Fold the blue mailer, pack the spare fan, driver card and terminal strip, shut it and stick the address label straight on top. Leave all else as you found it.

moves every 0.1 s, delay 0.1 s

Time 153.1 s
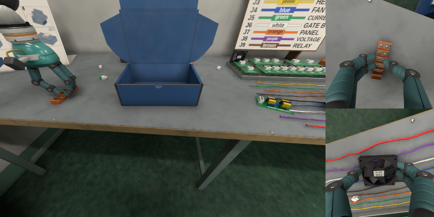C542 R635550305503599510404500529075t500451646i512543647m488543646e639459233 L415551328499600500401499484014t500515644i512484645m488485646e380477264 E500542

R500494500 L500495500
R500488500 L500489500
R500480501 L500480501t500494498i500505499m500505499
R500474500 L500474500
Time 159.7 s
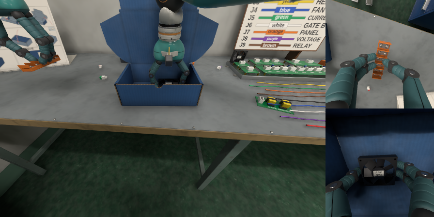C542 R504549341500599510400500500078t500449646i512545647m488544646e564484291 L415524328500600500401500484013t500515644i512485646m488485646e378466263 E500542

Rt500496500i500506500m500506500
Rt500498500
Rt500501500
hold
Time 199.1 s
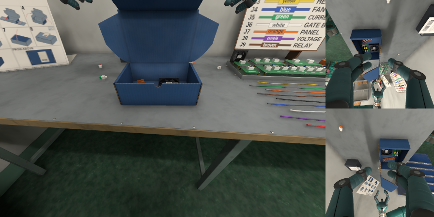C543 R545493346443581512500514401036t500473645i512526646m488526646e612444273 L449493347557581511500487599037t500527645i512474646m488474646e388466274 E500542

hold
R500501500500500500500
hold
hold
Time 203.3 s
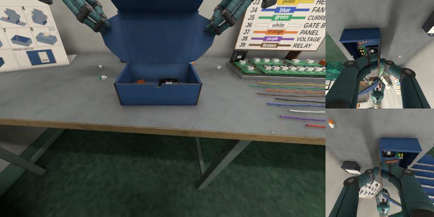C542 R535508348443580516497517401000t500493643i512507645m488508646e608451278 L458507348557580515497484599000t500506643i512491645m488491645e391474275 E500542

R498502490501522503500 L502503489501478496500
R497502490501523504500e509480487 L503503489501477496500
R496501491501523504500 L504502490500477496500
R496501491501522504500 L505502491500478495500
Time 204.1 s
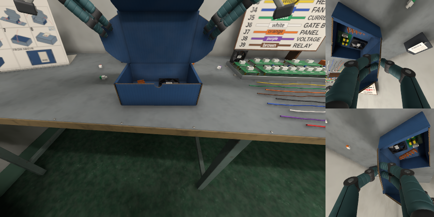C542 R533509341455574550439515422000t500492644i512506645m488508645e613437270 L460509341545574550438485577000t500507643i512492645m488491645e378473263 E500542

R490501493501523504500e498515507 L509502492501478496500
R489501493502524504500e493515512 L510502492501477495500
R488501494502524505500 L510502493501476495500
R488501495502524505500 L511502494501476495500t500488494i500507497m500508497
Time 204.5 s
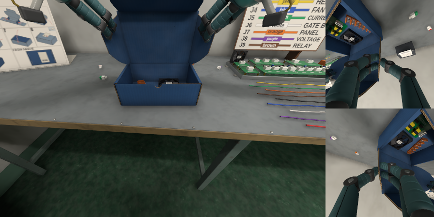C542 R530510338469571564416511447000t500492644i512507645m488508645e613443272 L463510338531570564416489553000t500507644i512492645m488492645e380477263 E500542

R488500495502523505500 L512501495502477495500
R486501495502523505500 L513501495502477495500
R485502495503523505500 L514503495503478495500
R486504493506521504500t500512494i500492496m500492496 L514505493505480495500
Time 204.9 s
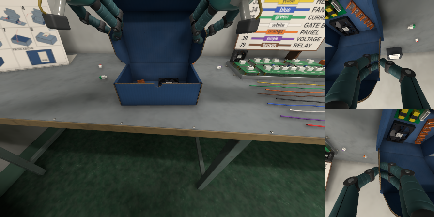C542 R525510336487568573402504479000t500492644i512507645m488507645e605449280 L468510336512567573402495521000t500507644i512492645m488493645e389485270 E500542

R488508490510516503500 L512508490509483495500
R492513487516510502500e476525513 L507513487516490497500
R497517485521504501500e481530509 L504517485521496499500
R499519484523499499500i500490496m500494498 L500520485522501500500
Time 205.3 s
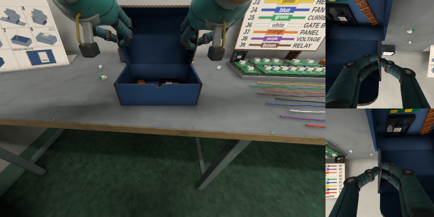C542 R522514332499553585400501499000t500492644i512508645m488506645e593458287 L471514331500552585400500501000t500507644i512491645m488493645e398495273 E500542

R501522485523496497500 L499522486522504502500
R503522487522495495500 L497521488523505504500
R503519488519495495500 L497519490519505505500
R501511493511497497500 L498511494511504503500
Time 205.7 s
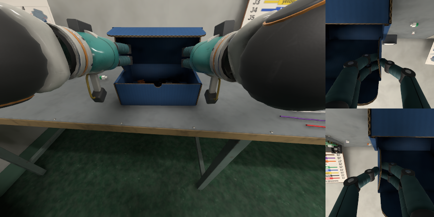C542 R523522326496524597400505494000t500492644i512508646m488506645e589472288 L470522326504523597400495505000t500507643i512491645m488493645e394505263 E500542

R500504498
hold
hold
R501501499500500498500t500507496i500494497m500496498
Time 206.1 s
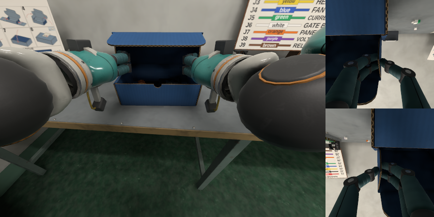C542 R523523325494518598400506493000t500492644i512508646m488506645e587476288 L470524325506517598401493508000t500507644i512491645m488493645e392507260 E500542

R502501498t500501500i500499500m500499500
R503501498500500498500t500499500i500501500m500501500
R503501497500500498500
R503500494500500498500t500499499i500502500m500502500
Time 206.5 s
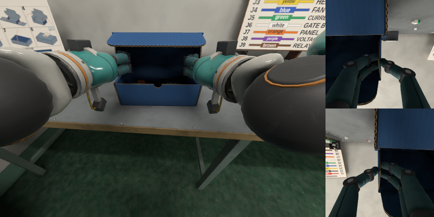C542 R524524324494518598401508492001t500490645i512509646m488507645e588476288 L470524325506517598401493508000t500507643i512491645m488493645e392507260 E500542

R503498490500500498500t500501499i500501500m500500499e498498501
R503497484t500496500i500504500m500504500e497500501
R502496479e497504500
R502496476t500495501i500505500m500507501e497507500
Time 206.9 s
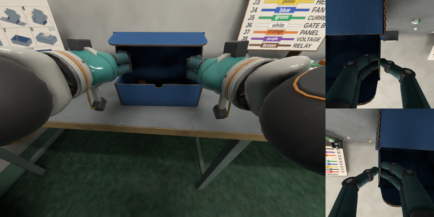C542 R525523319494518598401510492005t500488644i512511646m488509645e588476288 L470524325506517598401493508000t500507643i512491645m488492645e392507260 E500542

R505496477501501501500t500495501i500505501m500507501e500513497
R520499488504508504500t500495501i500505501m500507501e523534482
R537501503505516507500t500495501i500505501m500506501e543547465
R543499517499517507500t500493500i500506500m500506500e546531464
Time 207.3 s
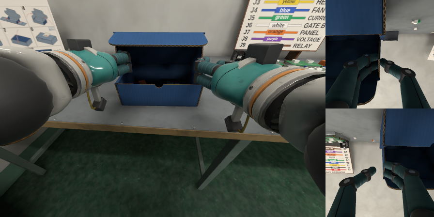C542 R531522312501515599400506500017t500482645i512517647m488517646e591483285 L470524325506517598401493508000t500507643i512491645m488492645e392507260 E500542

R538494526492513505500t500496500i500504500m500504500e537499478
R525488530485507501500t500492500i500507500m500508500
R514483530481501497500t500496500i500504500m500504500
R507481521479492492500t500494500i500507500m500507500
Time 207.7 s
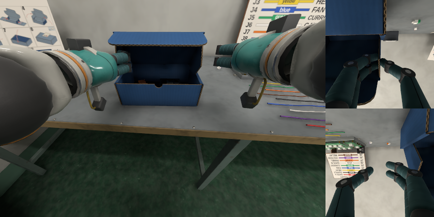C542 R545518323516530594401503515030t500476645i512523647m488523646e607486275 L470523325506517598401493508000t500507643i512491645m488492645e392507260 E500542

R502481511478483487500i500504500m500504500
R498481505478479485500t500495500i500505500m500505500
R497481503479479485500t500496500i500504500m500504500
R496481503479479484500t500496500i500504500m500504500
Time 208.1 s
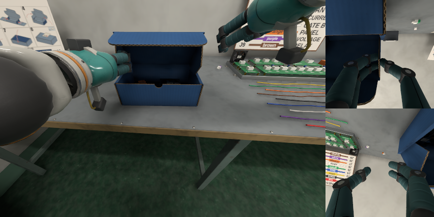C542 R545511327503556583404524487041t500470645i512528647m488529647e615465273 L470524325506517598401493508000t500507643i512491645m488492645e392507260 E500542

R495481503478479484500t500496500i500504500m500504500
R491483502479477487500t500496500i500504500m500504500
R486486501479476490500t500496500i500504500m500504500
R482490501479475493500t500496500i500504500m500504500
